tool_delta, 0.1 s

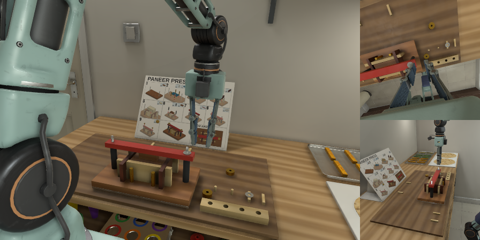R 69 274 596, 0 100 0, 97 0 -26, 29. Base. Camera 466, 1 35 94, 100 -3 0

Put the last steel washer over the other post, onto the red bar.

R504552504 B500500500
